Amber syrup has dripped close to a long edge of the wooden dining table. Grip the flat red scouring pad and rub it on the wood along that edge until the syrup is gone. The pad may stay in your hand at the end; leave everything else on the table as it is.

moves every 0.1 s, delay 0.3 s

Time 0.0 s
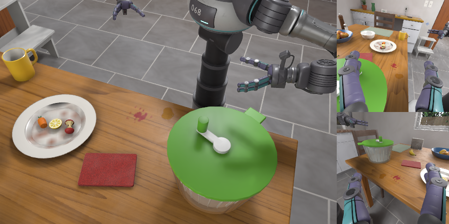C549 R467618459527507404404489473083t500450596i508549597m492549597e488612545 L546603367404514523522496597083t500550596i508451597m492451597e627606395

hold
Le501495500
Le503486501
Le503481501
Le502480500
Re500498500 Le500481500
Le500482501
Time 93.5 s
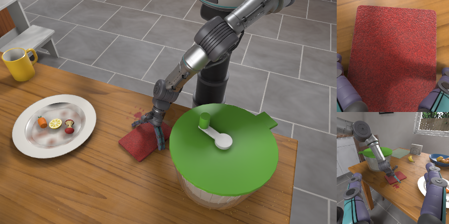C549 R468598459527507404404489472083t500450596i508549597m492549597e488592545 L484675370463582456428505570083t500568583i508435586m492433586e531593387

L500499500t500489508i500505503
L501499499t500490507i500504503m500506504
L501499499t500494504m500506504
L500499499t500493504m500506503
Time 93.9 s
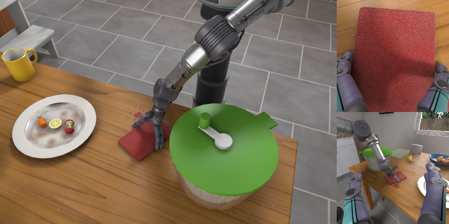C549 R468598459527507404404489472083t500450596i508549597m492549597e488592545 L484674370463582456429505570083t500562588i508445593m492440591e531592387

Lt500491504i500504501
L500500500t500486506i500508502m500508503
Lt500481507i500511503m500511504
Lt500481507i500510503m500511504
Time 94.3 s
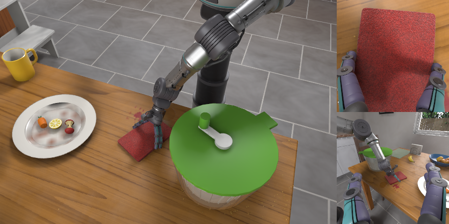C549 R468598459527507404404489472083t500450596i508549597m492549597e488592545 L484673370463582456429505570083t500558592i508447595m492445593e531591387

L501501499t500484506i500507503
Lm500507503
Lt500490504i500502502m500505503
Lt500491502i500502500
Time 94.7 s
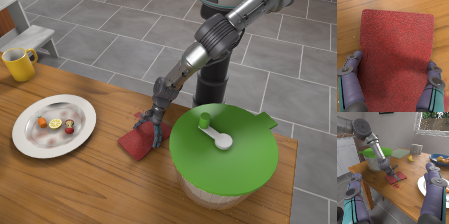C549 R468598459527507404404489472083t500450596i508549597m492549597e488592545 L484672371462582457429504570083t500552595i508455597m492450595e531591387

Lt500493502i500501500m500503502
Lt500494502i500500499m500502501
hold
Lt500495502
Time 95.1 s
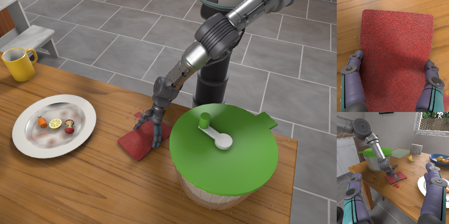C549 R468598459527507404404489472083t500450596i508549597m492549597e488592545 L484672371463582457429504570083t500551595i508455598m492451597e531591387

Li500500501m500501500
Li500500501
Lt500495501
Li500501500
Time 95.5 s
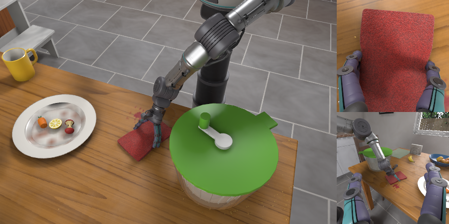C549 R468598459527507404404489472083t500450596i508549597m492549597e488592545 L484672371463582456428505570083t500551595i508454597m492450597e531591387

Lt500496502
Lm500501501
hold
hold
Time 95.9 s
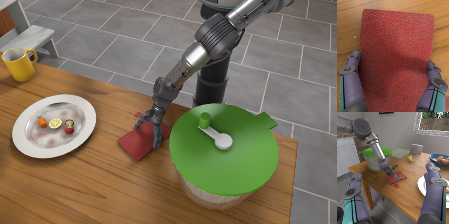C549 R468598459527507404404489472083t500450596i508549597m492549597e488592545 L484672370463582456429504570083t500552594i508452597m492450596e531591387

hold
hold
L500501500
L500499500
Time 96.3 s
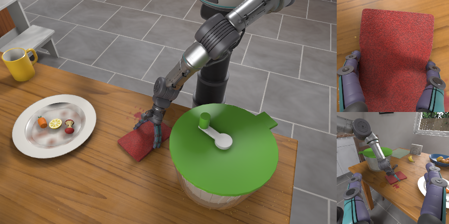C549 R468598459527507404404489472083t500450596i508549597m492549597e488592545 L484672370462582457429504570083t500552595i508452597m492449596e531591386

L500497500
L500494499
L501492500
L501492500
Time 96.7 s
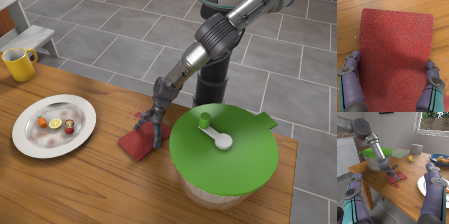C549 R467598459527507404404489472083t500450596i508549597m492549597e488592545 L484672370463582457429505570083t500551595i508452597m492449596e531591386

L500492500
L501492501500499500500
L503488505500498500500
L505485510500498500500
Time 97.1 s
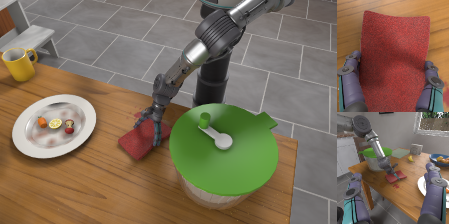C549 R467598459527507404404489472083t500450596i508549597m492549597e488592545 L484669370463582456429505570083t500550596i508452597m492449596e531588386

L509484517500497500500
L512486524500497500500
L514490528500497500500
L516495530500496500500
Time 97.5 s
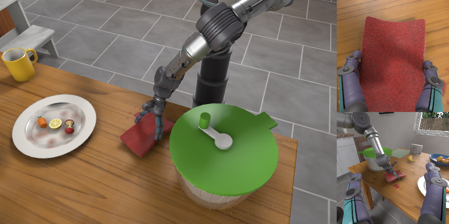C549 R467598459527507404404489472083t500450596i508549597m492549597e488592545 L486663375465582455426505567083t500549596i508453597m492449596e531581384

L516499530500496500500
L515504529500496500500
L515509529500496500500
L514513526500496500500
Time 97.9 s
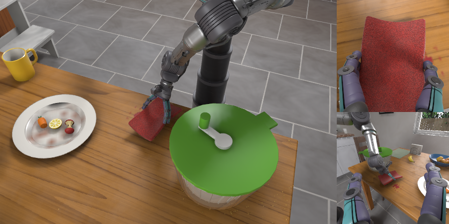C549 R467598459527507404404489472083t500450596i508549597m492549597e488592545 L492660386467582453423505564083t500548596i508453597m492449596e530578385

L510515520500497500500
L507516513500498500500
L504513506
L501509502500499500500
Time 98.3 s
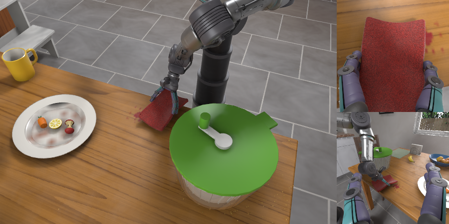C549 R467598459527507404404489472083t500450596i508549597m492549597e488592545 L498664397469582451420505559083t500548596i508453597m492449596e527583389

hold
L500501500
hold
hold
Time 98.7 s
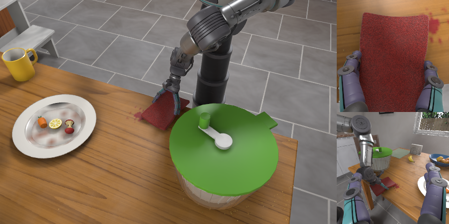C549 R467598459527507404404489472083t500450596i508549597m492549597e488592545 L499669400470582451418505558083t500549596i508453597m492449596e526589392

hold
hold
L501500500
L505500498
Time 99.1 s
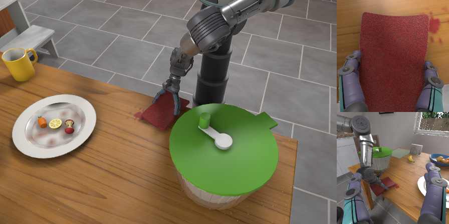C549 R467598459527507404404489472083t500450596i508549597m492549597e488592545 L499669400470582451418505558083t500549596i508453597m492449596e526589392

L510500496
L516499494
L520499493
L518500493
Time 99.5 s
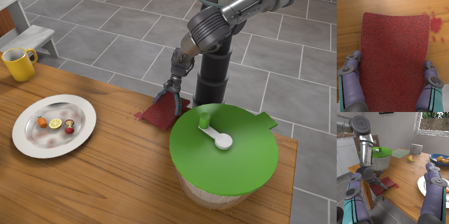C549 R467598459527507404404489472083t500450596i508549597m492549597e488592545 L501669399470582451418505558083t500549596i508453597m492449596e526589392

L511500495
L497500498
L483500500
L469500503
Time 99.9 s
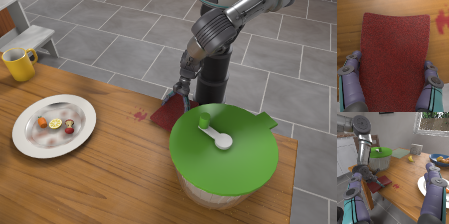C549 R468598459527507404404489472083t500450596i508549597m492549597e488592545 L508669397470582451418505558083t500549596i508453597m492449596e529588388

L460500504
L464500504
L475499502
L494499498
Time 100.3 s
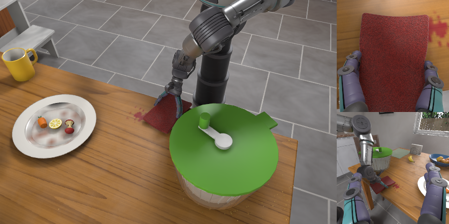C549 R468598459527507404404489472083t500450596i508549597m492549597e488592545 L499669397470582451418505557083t500549596i508453597m492449596e527588390

L511500493
L526500486
L535500481
L539500479
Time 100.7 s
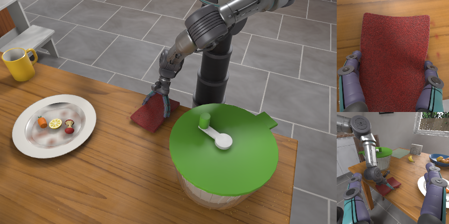C549 R467598459527507404404489472083t500450596i508549597m492549597e488592545 L491669397470582451418505558083t500549596i508453597m492449596e525589394

L539500480
L531499484
L519500490
L504500497
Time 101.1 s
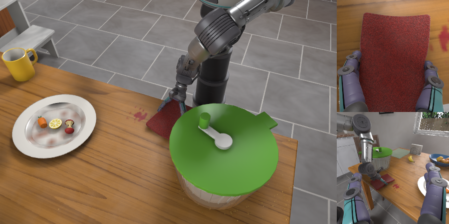C549 R467598459527507404404489472083t500450596i508549597m492549597e488592545 L506669389470582451418505558083t500549596i508453597m492449596e530587386

L491500502
L478500506
L467500509
L458500512
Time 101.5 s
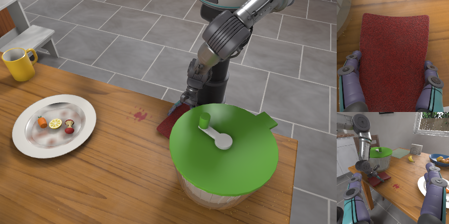C549 R468598459527507404404489472083t500450596i508549597m492549597e488592545 L512669386470582451418505558083t500549596i508453597m492449596e535586381

L453500513
L451499514
L452499514
L456500512
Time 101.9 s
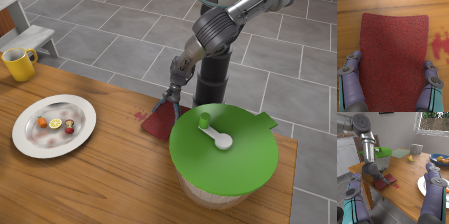C549 R468598459527507404404489472083t500450596i508549597m492549597e488592545 L497670390470582451418505557083t500549596i508453597m492449596e529587387

L462500510
L472499507
L483499504
L493500502
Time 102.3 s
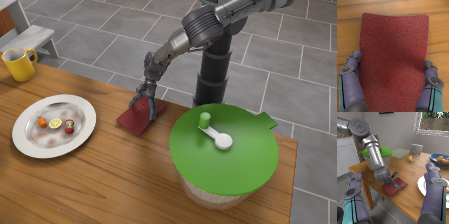C549 R467598459527507404404489472083t500450596i508549597m492549597e488592545 L477670395470582451418505557083t500549596i508453597m492449596e523592399

L498500500
hold
hold
hold
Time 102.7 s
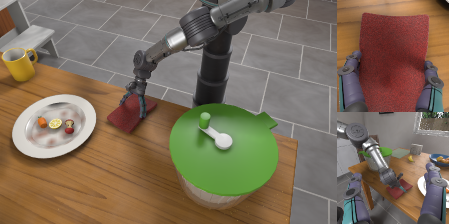C549 R467598459527507404404489472083t500450596i508549597m492549597e488592545 L470669397470582451418505558083t500549596i508453597m492449596e522596405

hold
hold
hold
hold
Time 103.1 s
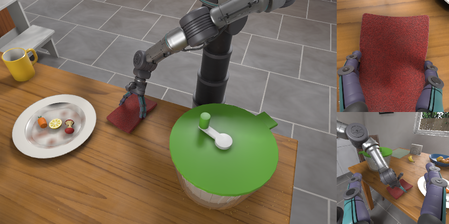C549 R467598459527507404404489472083t500450596i508549597m492549597e488592545 L470669397470582451418505558083t500549596i508453597m492449596e522596405

hold
hold
hold
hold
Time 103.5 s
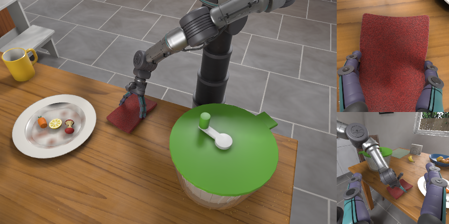C549 R467598459527507404404489472083t500450596i508549597m492549597e488592545 L470669397470582451418505558083t500549596i508453597m492449596e522596405

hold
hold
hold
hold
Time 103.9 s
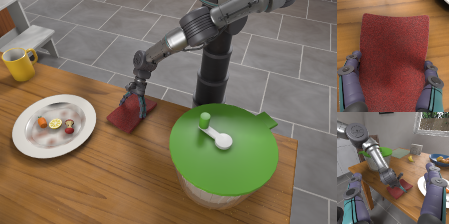C549 R467598459527507404404489472083t500450596i508549597m492549597e488592545 L470669397470582451418505558083t500549596i508453597m492449596e522596405

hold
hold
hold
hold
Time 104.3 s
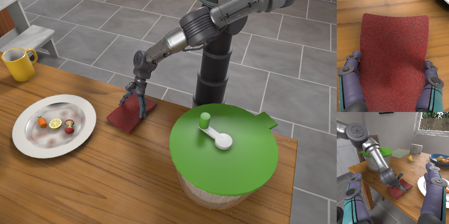C549 R467598459527507404404489472083t500450596i508549597m492549597e488592545 L470669397470582451418505558083t500549596i508453597m492449596e522596405

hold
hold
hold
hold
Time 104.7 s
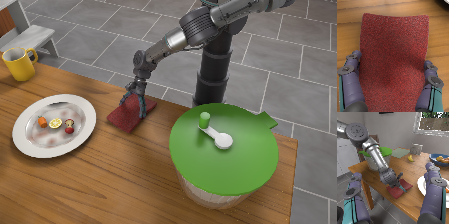C549 R467598459527507404404489472083t500450596i508549597m492549597e488592545 L470669397470582451418505558083t500549596i508453597m492449596e522596405

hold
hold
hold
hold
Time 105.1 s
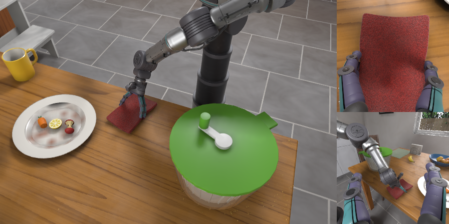C549 R467598459527507404404489472083t500450596i508549597m492549597e488592545 L470669397470582451418505558083t500549596i508453597m492449596e522596405

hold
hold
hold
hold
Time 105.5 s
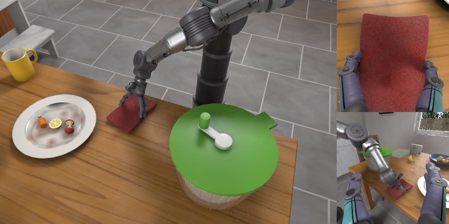C549 R467598459527507404404489472083t500450596i508549597m492549597e488592545 L470669397470582451418505558083t500549596i508453597m492449596e522596405

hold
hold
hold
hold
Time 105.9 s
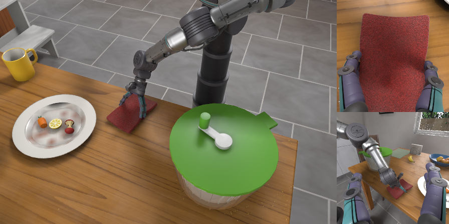C549 R467598459527507404404489472083t500450596i508549597m492549597e488592545 L470669397470582451418505558083t500549596i508453597m492449596e522596405

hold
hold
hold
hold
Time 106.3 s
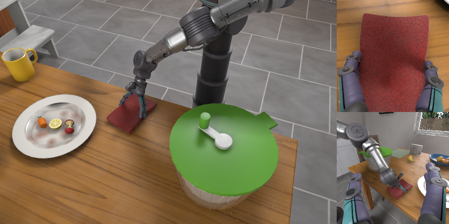C549 R467598459527507404404489472083t500450596i508549597m492549597e488592545 L470669397470582451418505558083t500549596i508453597m492449596e522596405

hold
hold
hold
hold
